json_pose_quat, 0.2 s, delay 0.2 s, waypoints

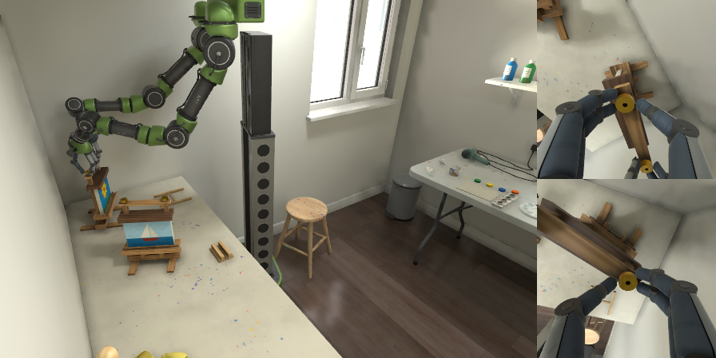R 659 -60 303, 1 1 -100, 61 -79 0, 26, tips 0 -22 146, 12 21 147, -12 21 147. L 671 88 302, 0 0 -100, 91 -41 0, 25, tips 0 22 145, 12 -21 147, -12 -20 147. Base. Camera 284 1533 955, -26 -84 -47, -96 28 1
{"right": {"position": [0.659, -0.060, 0.303], "rotation": [0.002, -0.946, -0.324, -0.004], "gripper": 0.026, "thumb": [0.000, -0.022, 0.146], "index": [0.012, 0.021, 0.147], "middle": [-0.012, 0.021, 0.147]}, "left": {"position": [0.671, 0.088, 0.302], "rotation": [0.000, -0.840, -0.542, -0.001], "gripper": 0.025, "thumb": [0.000, 0.022, 0.145], "index": [0.012, -0.021, 0.147], "middle": [-0.012, -0.020, 0.147]}, "base": [0.000, 0.000, 0.000]}

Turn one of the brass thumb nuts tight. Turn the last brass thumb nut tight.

{"right": {"position": [0.659, -0.060, 0.302], "rotation": [0.002, -0.955, -0.298, -0.003], "gripper": 0.018, "thumb": [0.000, -0.016, 0.146], "index": [0.012, 0.017, 0.147], "middle": [-0.012, 0.017, 0.147]}, "left": {"position": [0.673, 0.087, 0.302], "rotation": [0.000, -0.854, -0.520, -0.001], "gripper": 0.004, "thumb": [0.000, 0.016, 0.145], "index": [0.012, -0.016, 0.147], "middle": [-0.012, -0.015, 0.147]}}
